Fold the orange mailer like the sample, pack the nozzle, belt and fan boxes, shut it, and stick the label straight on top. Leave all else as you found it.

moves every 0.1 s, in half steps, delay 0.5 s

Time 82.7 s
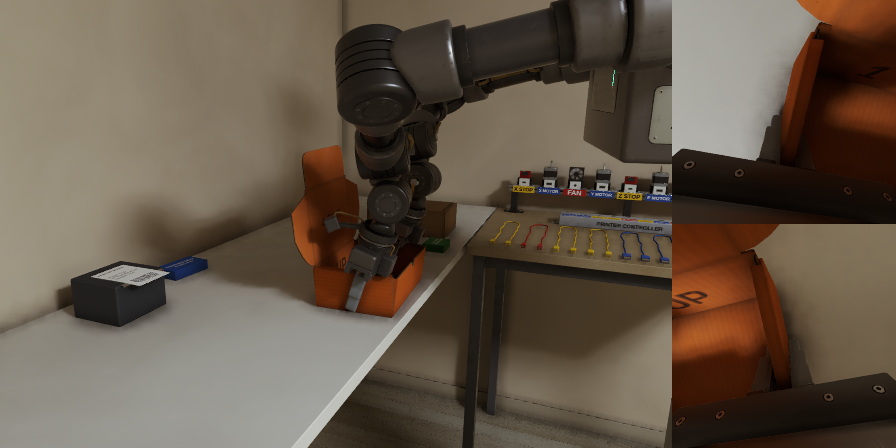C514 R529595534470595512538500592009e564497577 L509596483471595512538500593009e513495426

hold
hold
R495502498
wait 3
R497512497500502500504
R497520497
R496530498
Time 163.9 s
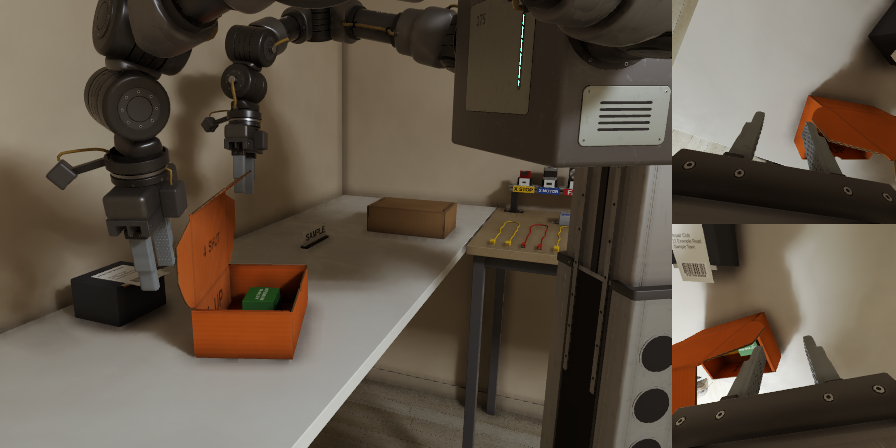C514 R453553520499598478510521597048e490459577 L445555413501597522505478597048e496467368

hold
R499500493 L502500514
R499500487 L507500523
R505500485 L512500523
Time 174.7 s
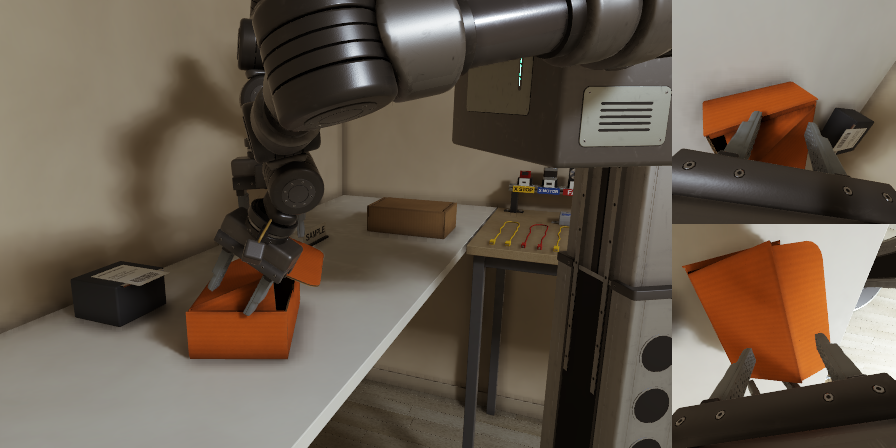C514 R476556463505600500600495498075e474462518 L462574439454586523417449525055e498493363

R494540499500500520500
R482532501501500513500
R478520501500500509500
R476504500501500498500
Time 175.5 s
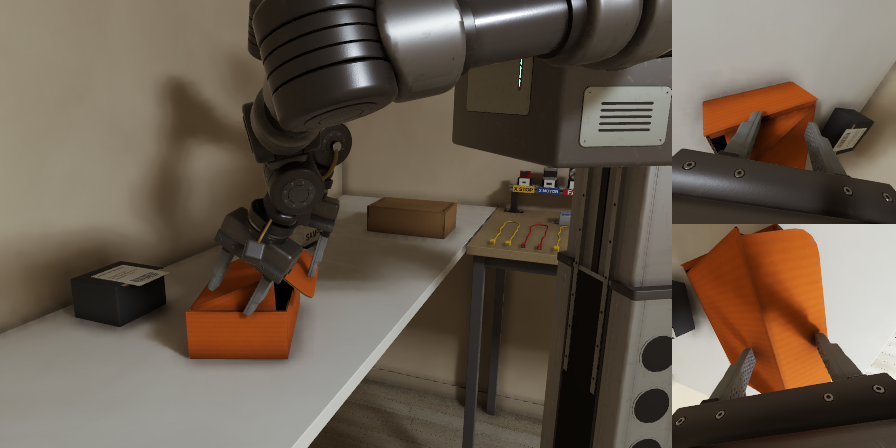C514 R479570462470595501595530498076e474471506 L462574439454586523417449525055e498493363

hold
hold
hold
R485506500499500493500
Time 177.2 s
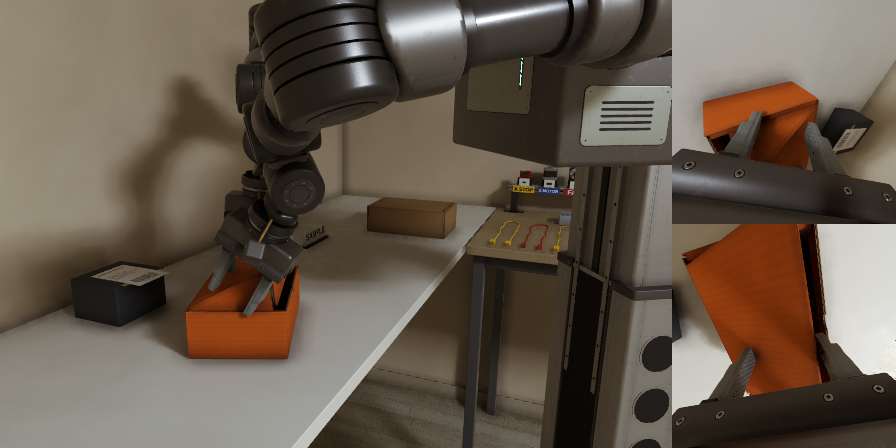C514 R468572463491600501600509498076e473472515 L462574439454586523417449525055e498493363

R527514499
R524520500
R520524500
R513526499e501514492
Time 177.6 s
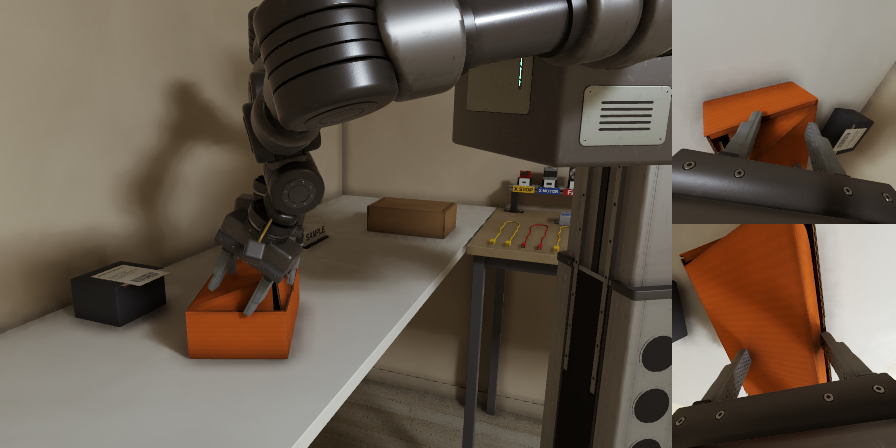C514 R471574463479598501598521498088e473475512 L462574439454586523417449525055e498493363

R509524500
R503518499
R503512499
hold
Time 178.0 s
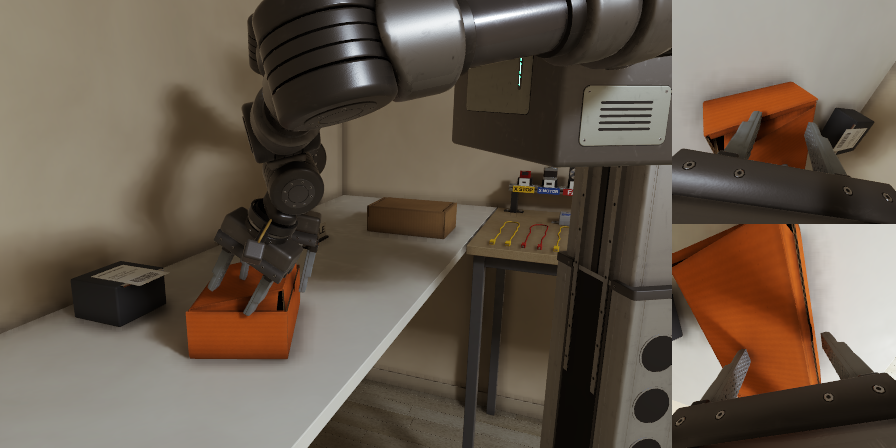C514 R475578463478598501597522498089e473477510 L462574439454586523417449525055e498493363

hold
R494468504500492496500 L489476506502504501500
R487434510498484495500 L476446514506508501484e496462494
R477436518496474494500 L456448531514516502500e500474489
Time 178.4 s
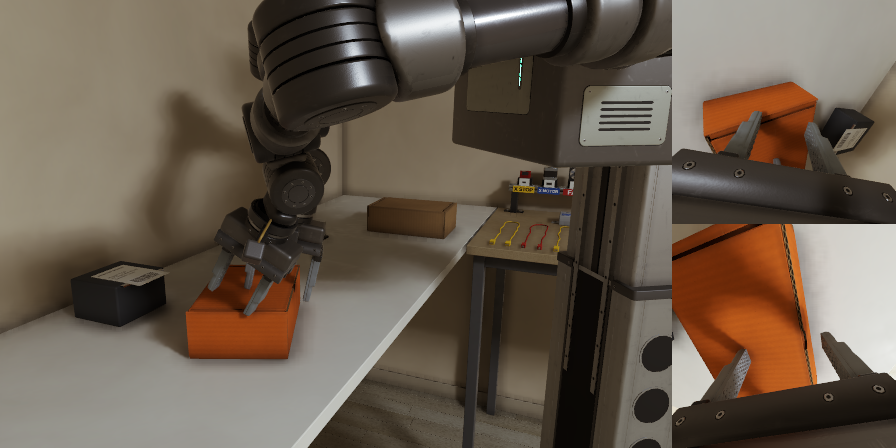C514 R476581463478598501598522498089e474479509 L462574439454586523417449525055e498493363

R474466524497466492460 L441478544522522505500e507510490
R468486527495462491460 L430498550525526507500
R465492526494462493460 L426504548527526508500
R465496526493462495460 L426504548529526508500
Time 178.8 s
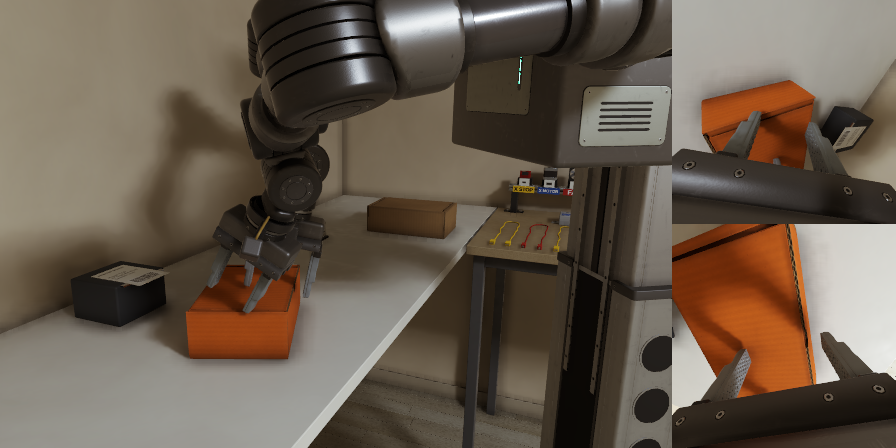C514 R475574463479598499598521503088e473474513 L459569440455585526418449526056e498489363

R466494527493462495460 L428502549528524510500
R468492527493462497460 L430502550527522512500
R468492527492462499467 L431502553528522515500
R466492527492462499500e508488547 L430504550528522515500
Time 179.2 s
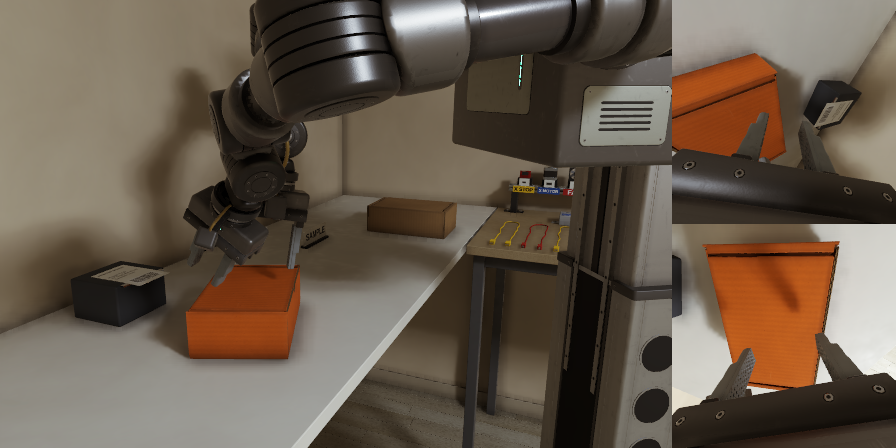C514 R468569469487599490594516530054e473470527 L445567451459577550425441530039e499493362

R467492525490462498500 L434504545527520514500
R467492525489462500500 L457502529517512510500
R470494524489466500500 L484500512508504506500
R482494516493478501500
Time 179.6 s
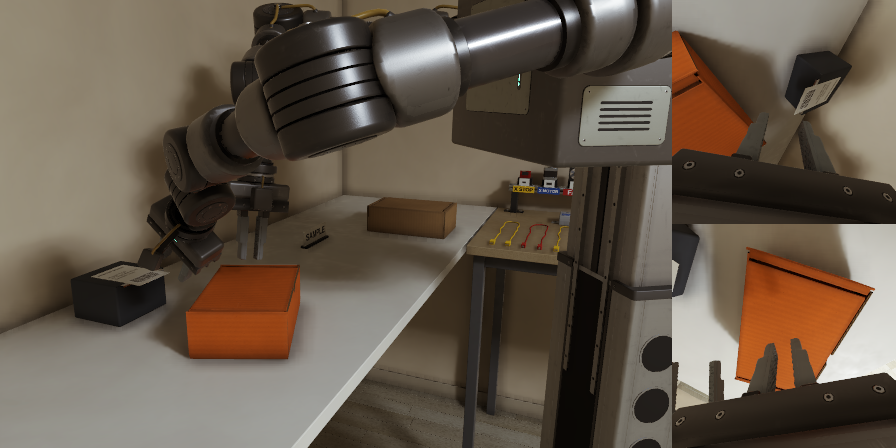C514 R461568475493598482583516554000e474469539 L431567461463562570436429529039e498501370

hold
hold
hold
hold
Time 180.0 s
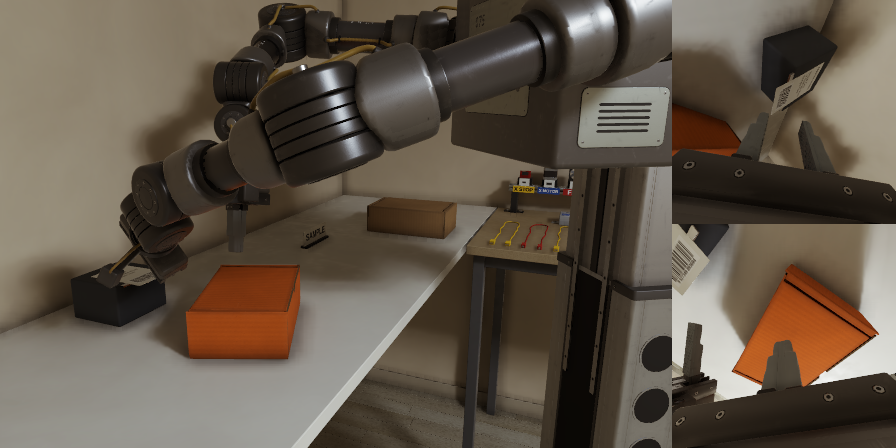C514 R455567480498597475569519570000e475468547 L423568467466552578442423526039e497507380

L496516509502502510500
R500500500 L491530516507502518500
L489540519510502522500
L488536523510502522500
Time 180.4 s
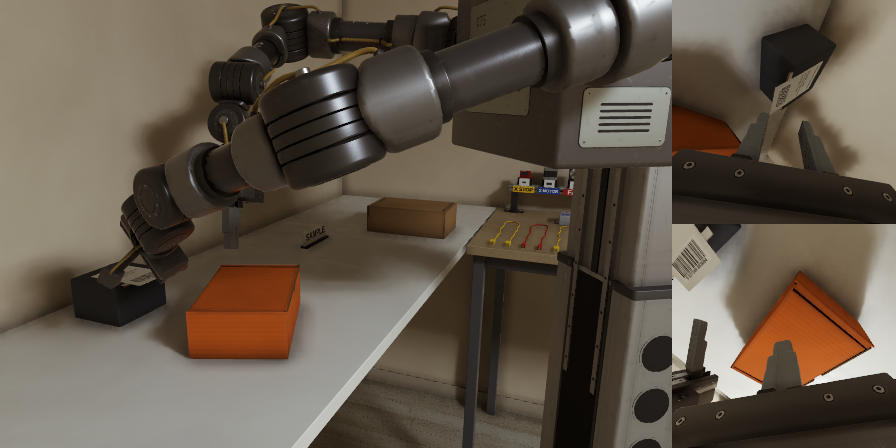C514 R454566480499596474566521572000e476468548 L423568466465551578442422525039e498507380

L479530537506500516500
L476518550503500508500
L482506540
hold
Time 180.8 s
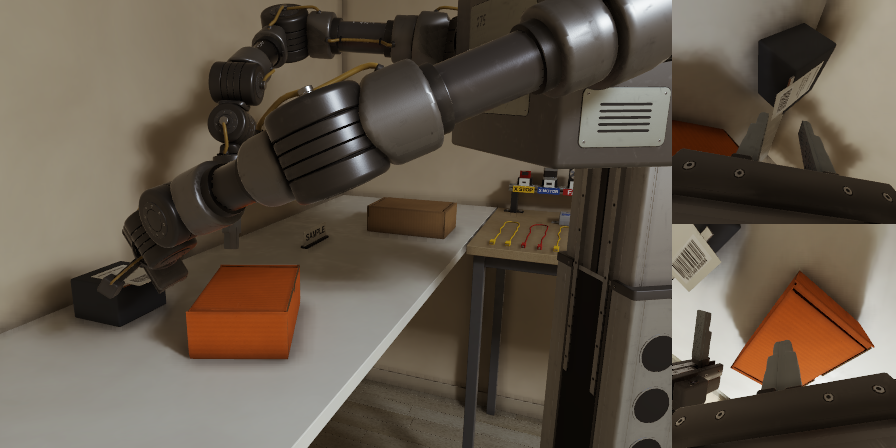C514 R454566480499596474566521572000e476468548 L422573469462544581451416523039e500514384

hold
L500500496502500501461
hold
hold
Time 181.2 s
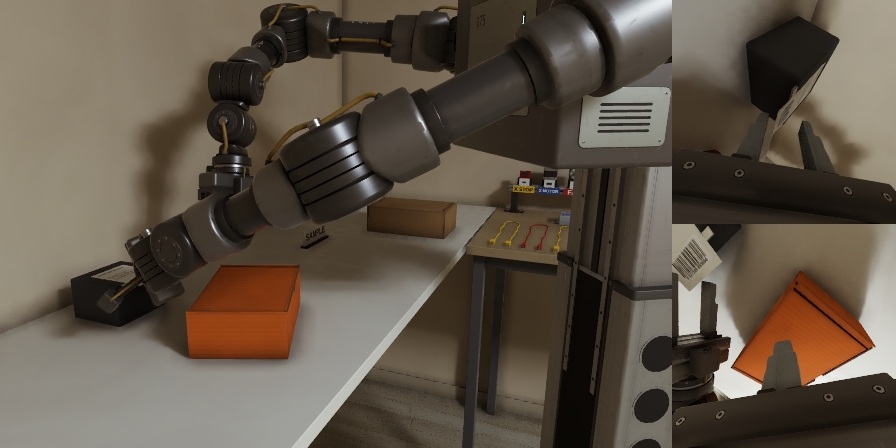C514 R454566481499596474566521572000e476468548 L418577478459539582457412521039e501519400

hold
hold
hold
L503506499
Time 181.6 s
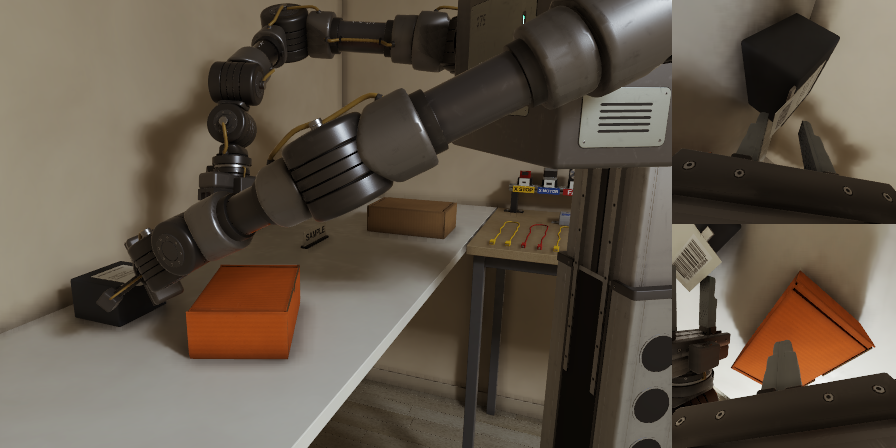C514 R454566480499597474566520572000e476468548 L417577477459538583457412520019e501520401

L503496499
L502480501
L500448500499500502500
L500424500501500507500
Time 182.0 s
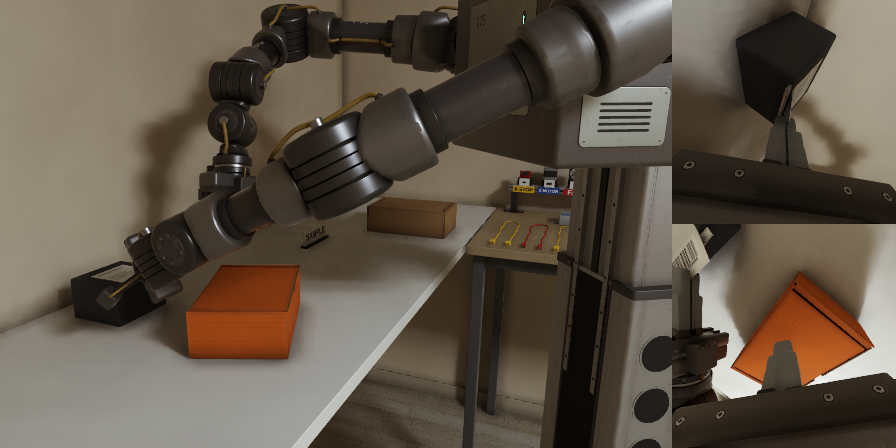C514 R454566480499596474566521572000e476468548 L417576477459537583458411519000e501519401

L512414492503500508500e487456424
L527422488503500508500
L523452488
hold
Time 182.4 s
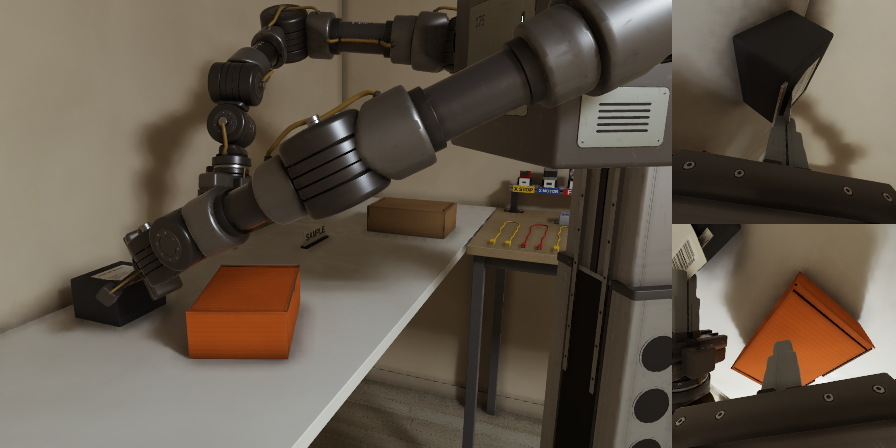C514 R454566480499596474566520572000e476468548 L417572478458538583458411519000e500517396

L502498501
hold
hold
hold
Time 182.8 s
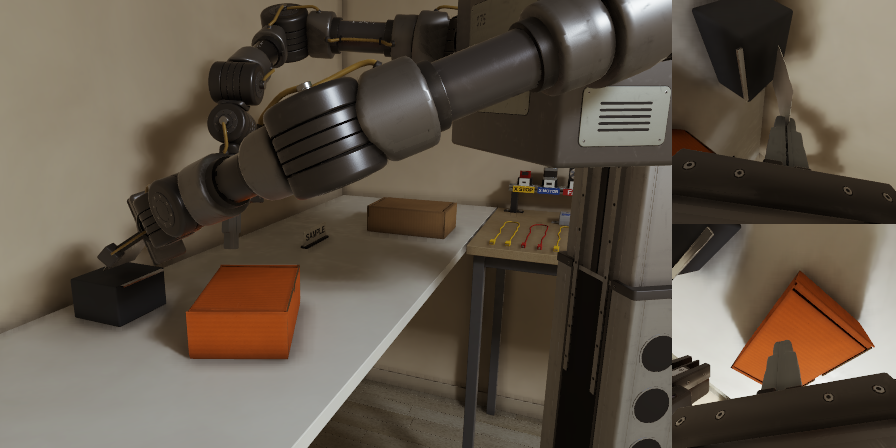C514 R454566480499596474566520572000e476468548 L420557476456534583463409518000e498510381

hold
L503500499
hold
hold
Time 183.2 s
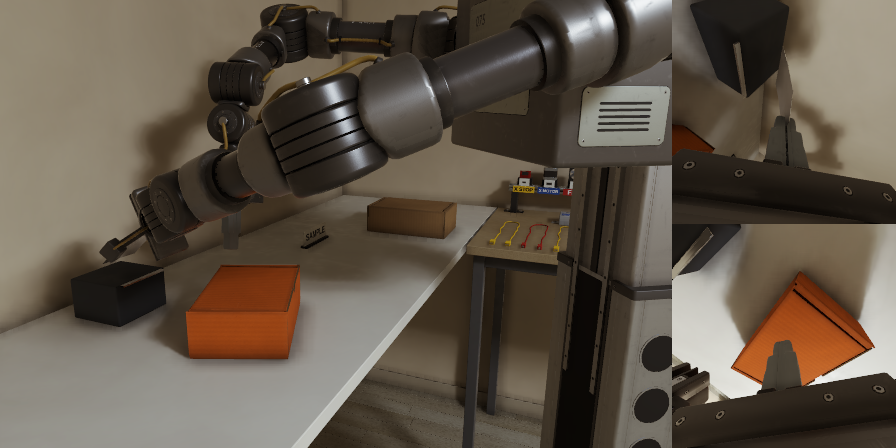C514 R454566480499596474566521572000e476468548 L421557476456534583462409518000e498509381

hold
L536500479500492500500
L573502458498482499500
L595502444497478501500
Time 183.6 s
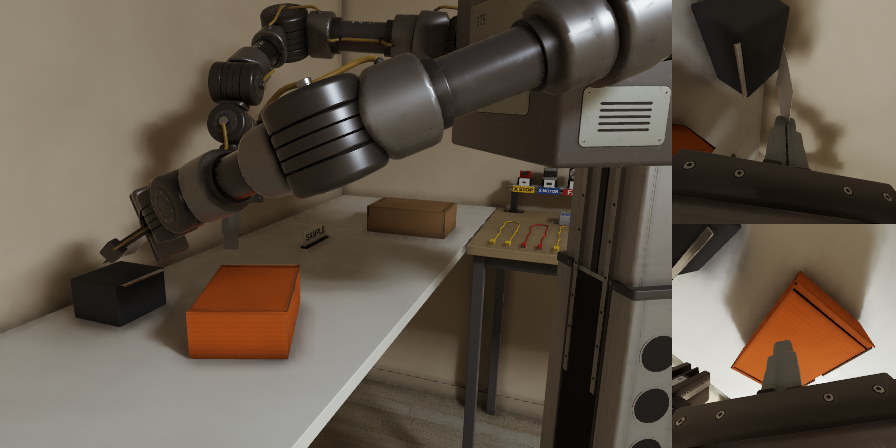C514 R454566480499596474566520572000e476468548 L421557476456534583462409518000e498510381

L596500446499478502500
L595504452499478502500e547526423
L595506463501476503500e549532439
L597508484501476503500
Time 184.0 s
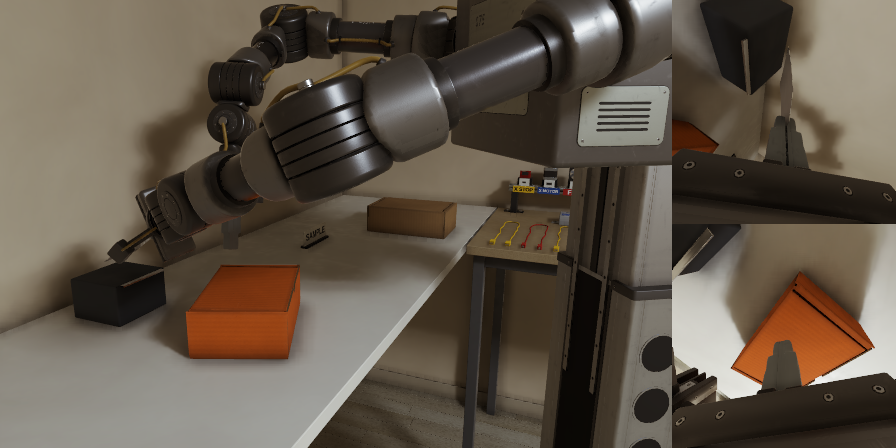C514 R454567481499596474566521572000e476468548 L428557472452535580461409516000e501511371

L601512503503476503500
L599512524504478506500
L590514533504480506500e549596543
L559512526503486503500
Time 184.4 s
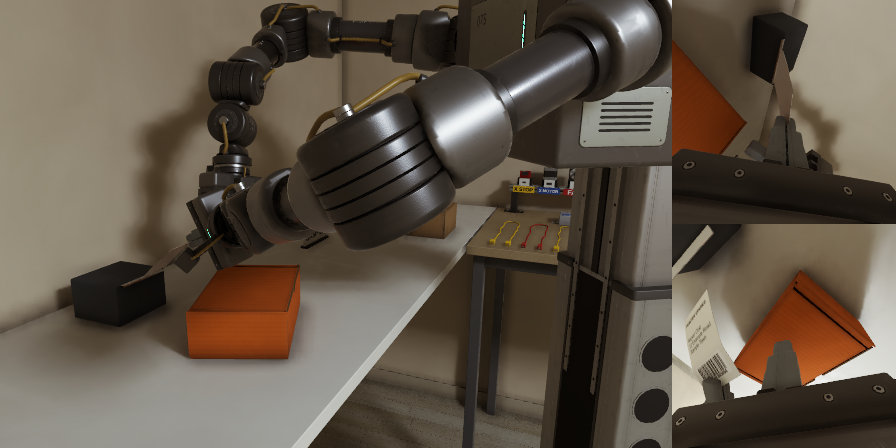C514 R454566480499596474566520572000e476468548 L447557461438535571460409510000e511516354

hold
hold
hold
hold
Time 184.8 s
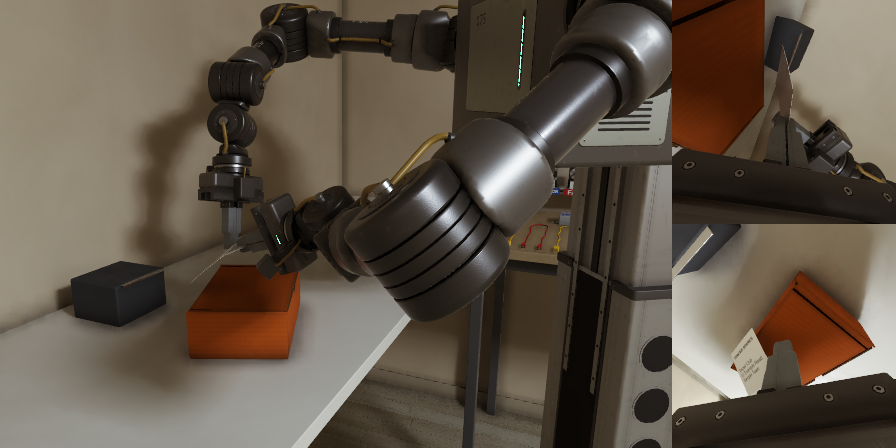C514 R454566480499596474566520572000e476468548 L468560464427532561462408503000e521532356

hold
hold
L501498503
hold
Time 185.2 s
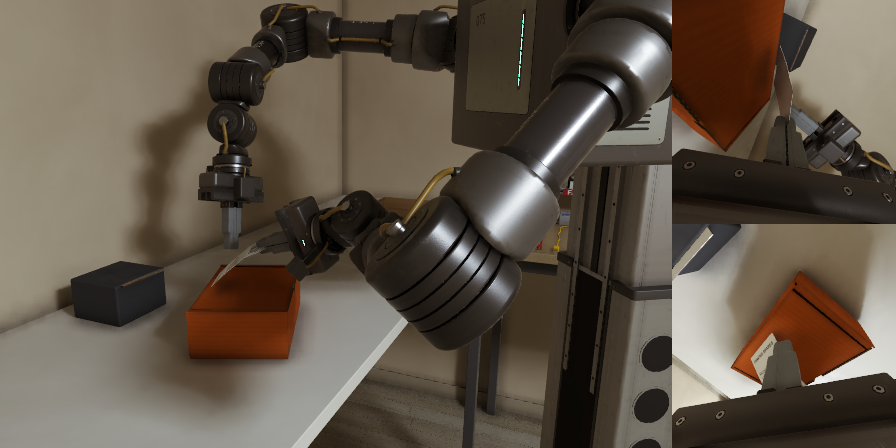C514 R454566480499596474566520572000e476468548 L470561465425531559462407501000e523536358

hold
hold
R503502479501500498500 L503512499
R504508460 L503526497500502500500
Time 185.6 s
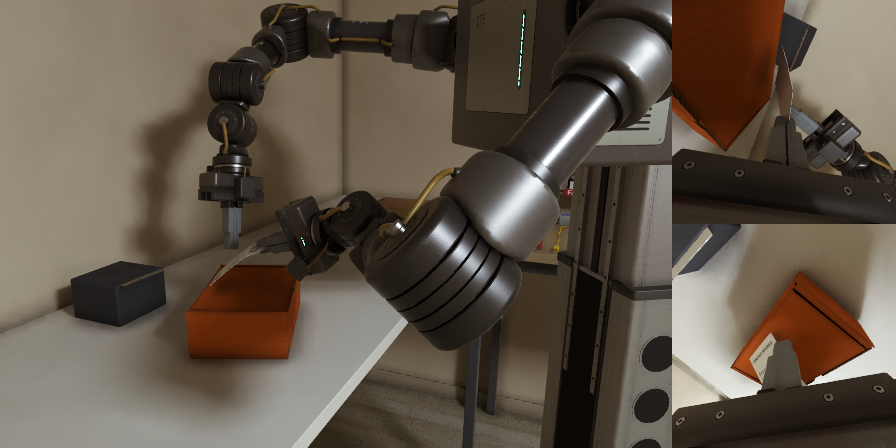C514 R454566480499596474566521572000e476468548 L470561466425531559463407501000e523536359

R505516450 L509536495
R501524452 L513538495
R500532465 L516538498
R500536480 L514536502
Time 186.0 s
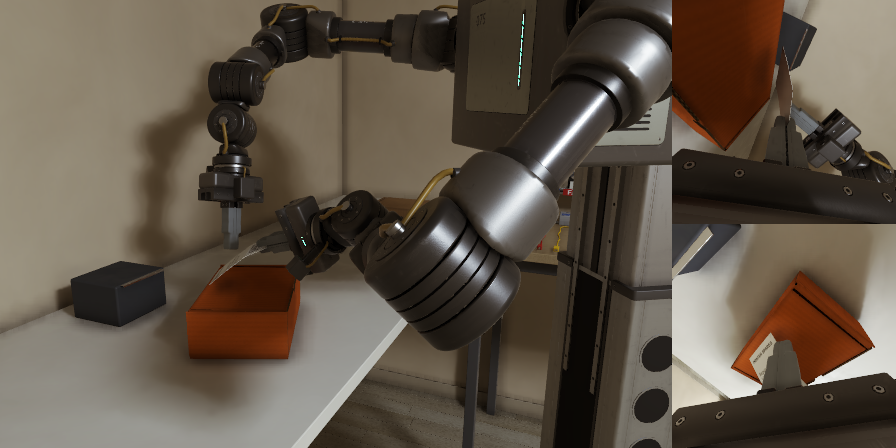C514 R454566479499597474566520572000e475468547 L470561466425531559463407501000e523537359

R501534494 L512528503
R501528498 L508520501
R500522500 L503510499e499500502
R500518500 L501504498500500500513
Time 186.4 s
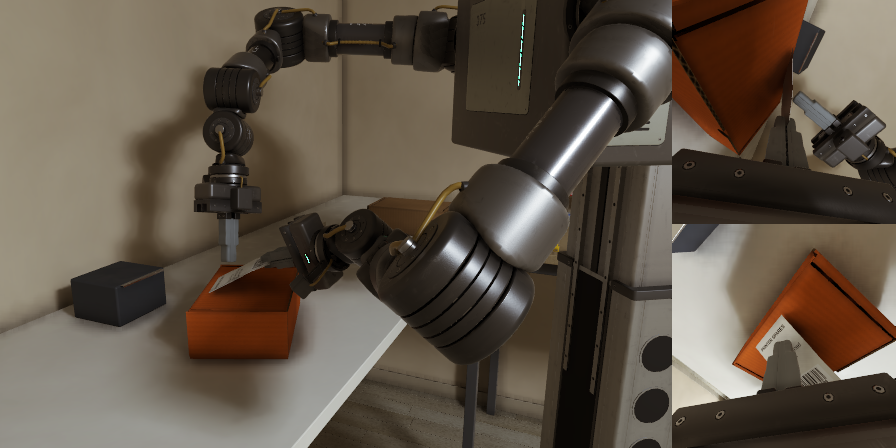C514 R455571470500597474566519572000e473472538 L473569465426531560462407501000e527541359

R500514500
hold
L498500499
L503500499
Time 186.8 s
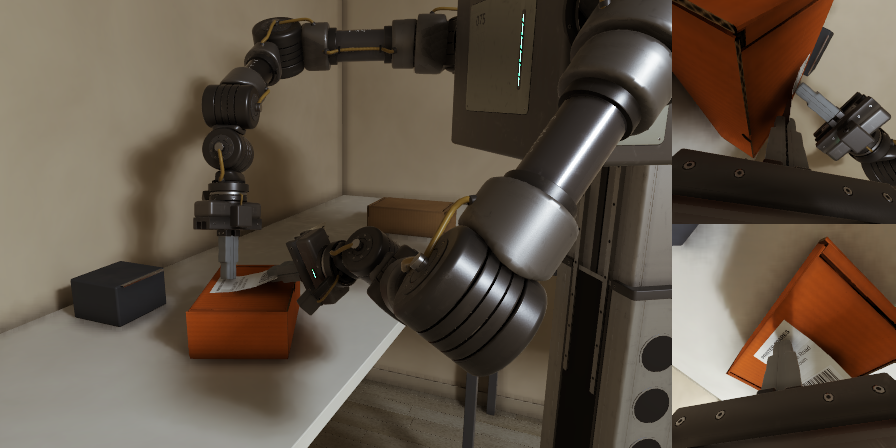C514 R455577469500597474566520572000e473477536 L474573465426531560463407501000e529543360

L524500500
L542498499499500497500
L521490498486498492500
L478480499473496486500
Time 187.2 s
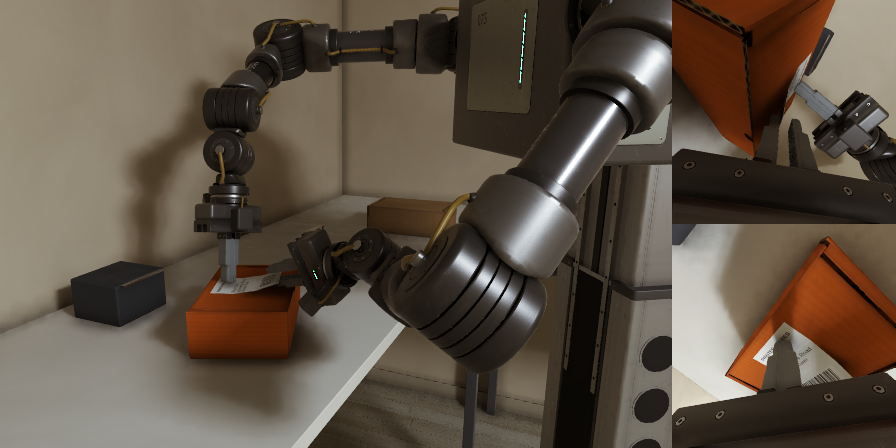C514 R455578469499597474566520572000e473477536 L475573465426531560463407501013e529542360

L442488498467496481500
L427504496465496480500e410414515
L423512492467496481500e423426525
L425512491469496482500e445454539
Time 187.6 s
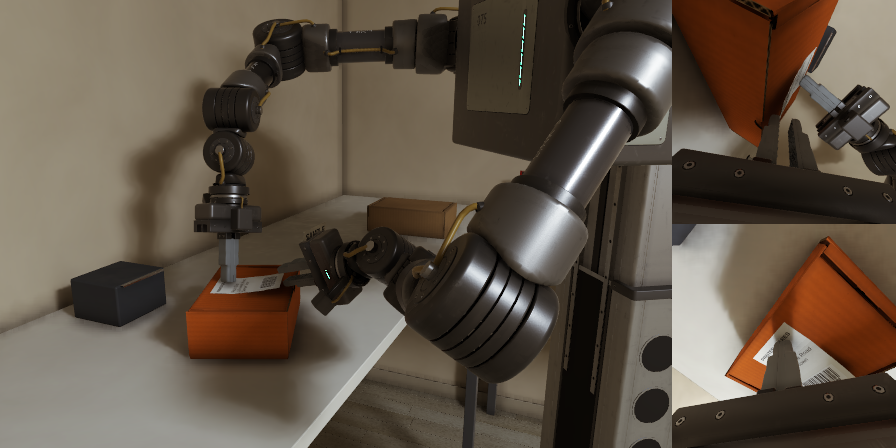C514 R455578469499597474566520572000e473477536 L480573465426535558460408504013e531544359

L446516489476496485500
L473520492486498492500
L506520496
L533514499
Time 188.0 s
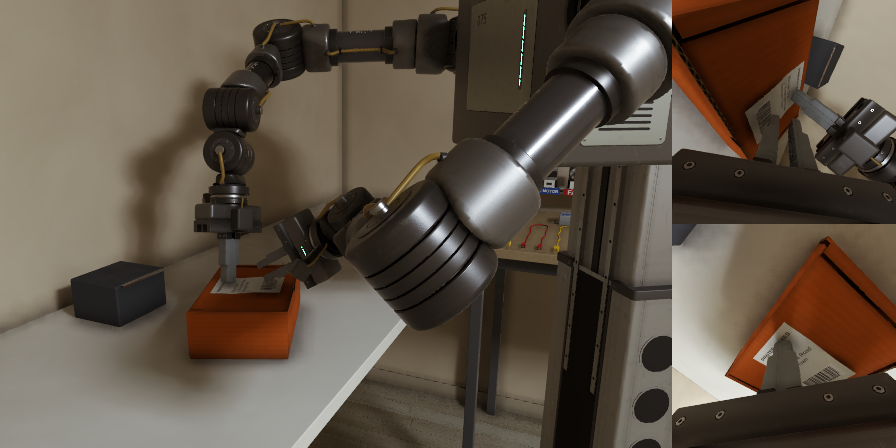C514 R455578469499597474566520572000e473477536 L467572465430555545450417524013e515530363

L550508500
L557508499
L559508500
L557508499
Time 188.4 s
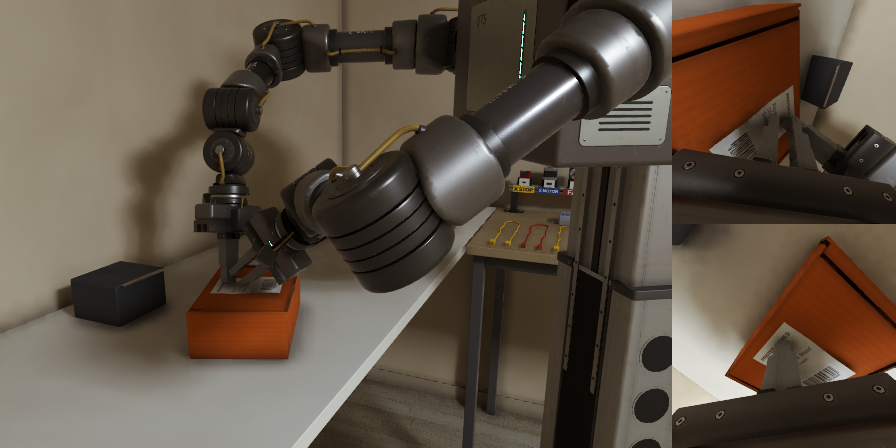C514 R455578469499597474566520572000e473477536 L460575463433564537444423531013e511528368

L550494500
L543472502
R500490504e500484500 L529458489e527530494
R501454513 L517462466e537532481
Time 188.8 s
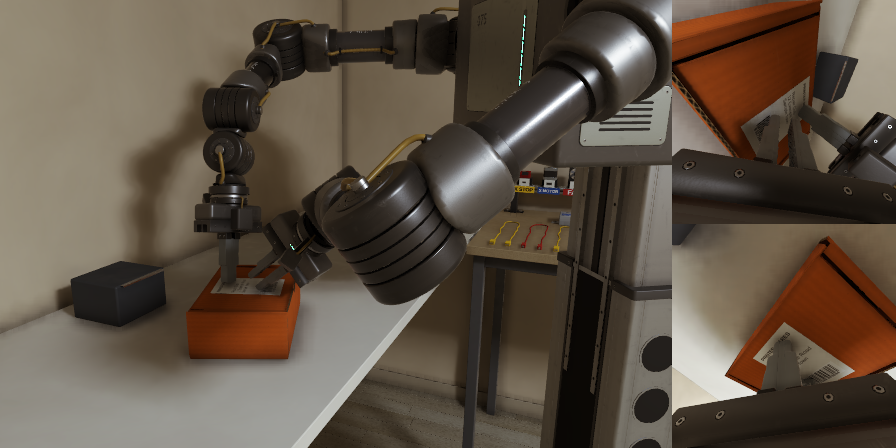C514 R455578469499597474566520572000e473477536 L471575463433564537444423531013e514530366

R500430535500500500540 L510468448500500500527e538526473
R500434564 L513470445e527516479
R503448587 L514470443e507496484
R503456593 L511472446e483468479
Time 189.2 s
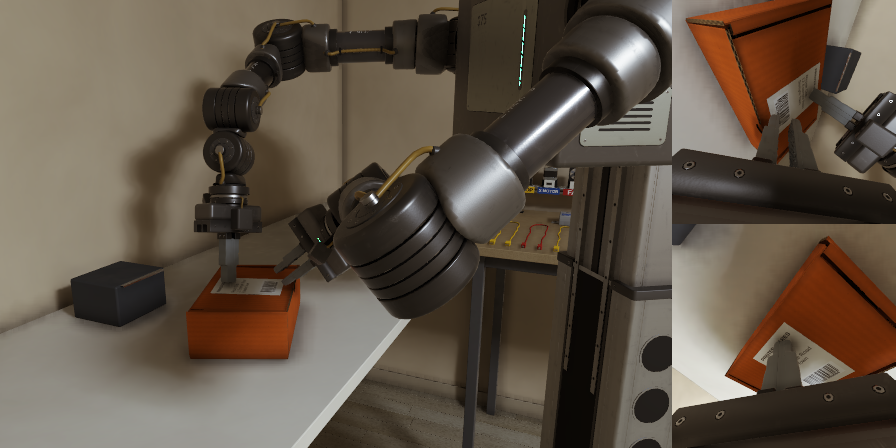C514 R455576469500597474566519572000e473476536 L480570461433564538444423532013e517534365

R500468574 L504480456e474450480
R500484535 L502492477e479466488
R501496507 Le492486499
hold
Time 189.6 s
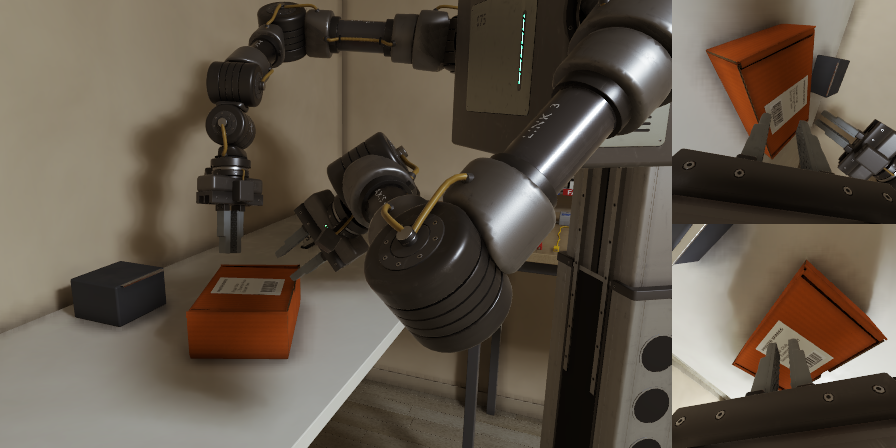C514 R455564480499597474566520572027e476466548 L483564451433564538444423531040e523537360

hold
hold
L500500500
hold
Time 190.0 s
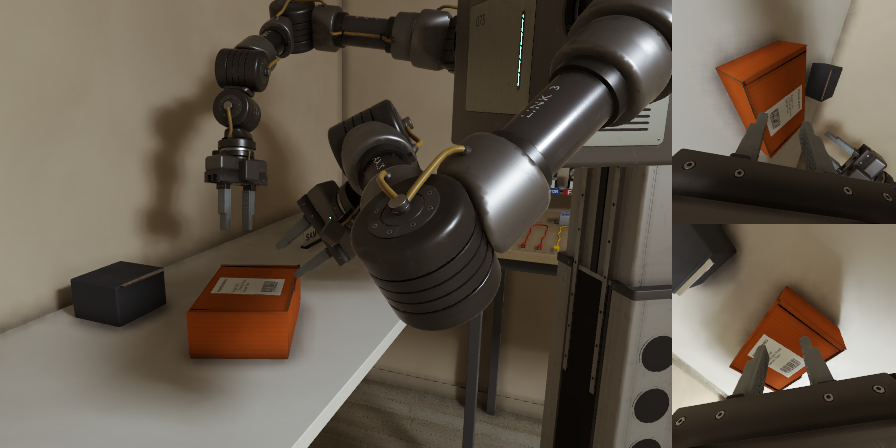C514 R455560490499597474566520572040e479463557 L483561445433564538444423531040e519531357

hold
hold
hold
hold
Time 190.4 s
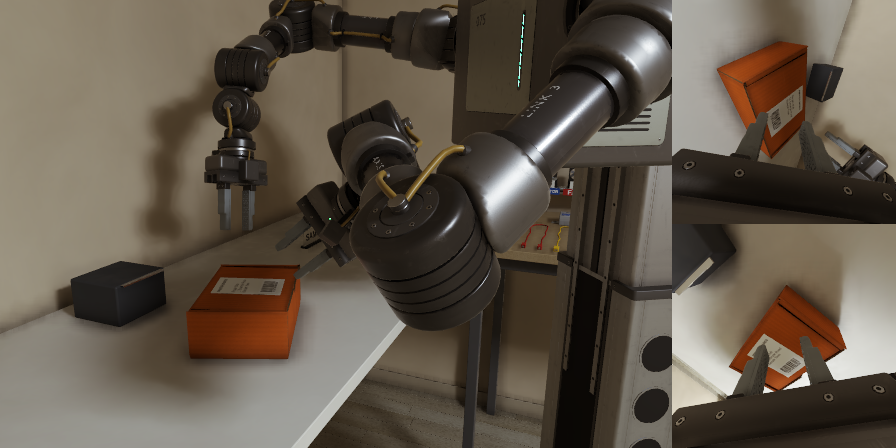C514 R455560490500597474566520572040e479463557 L483561445433564538444423532040e519531357

hold
hold
hold
hold
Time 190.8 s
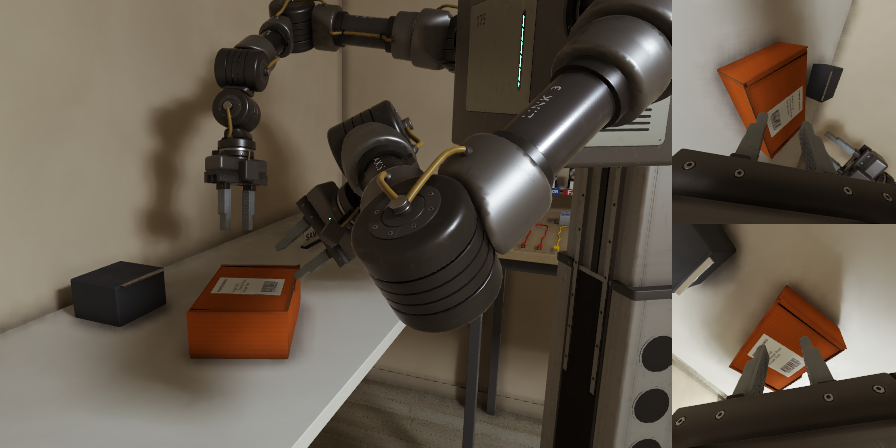C514 R455560490500597474566520572040e479463557 L483561445433564538444423532040e519531357

hold
hold
hold
hold
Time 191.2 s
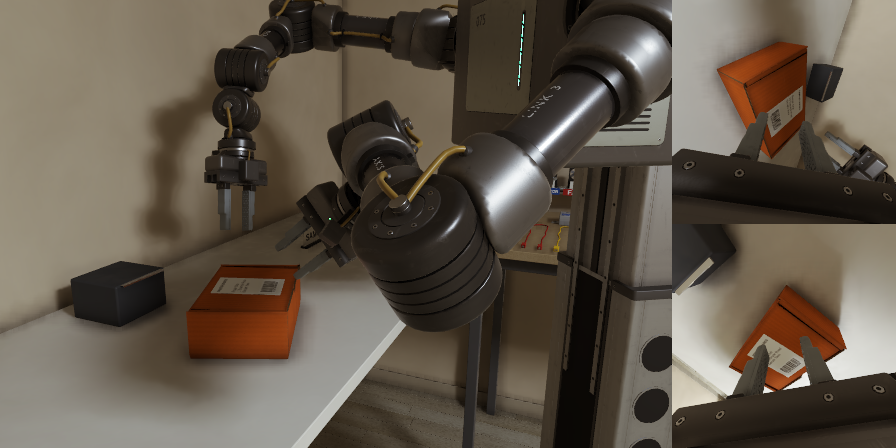C514 R455560490500597474566520572040e479463557 L483561445433564538444423532040e519531357

hold
hold
hold
hold
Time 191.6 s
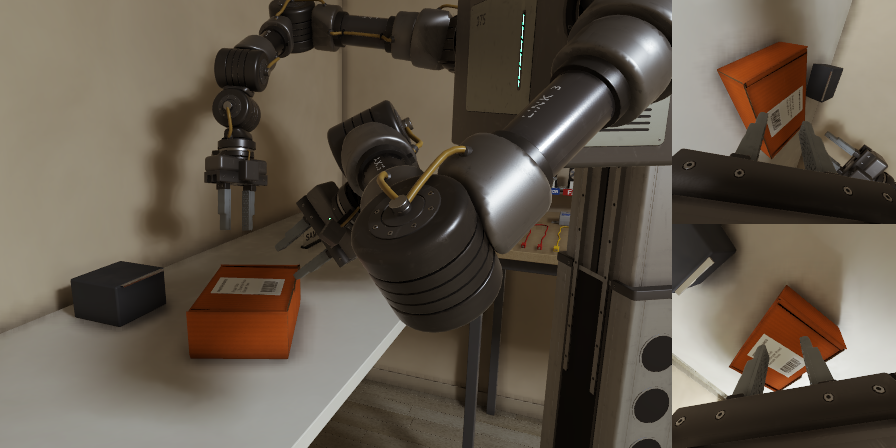C514 R455560490500597474566520572040e479463557 L483561445433564538444423532040e519531357

done
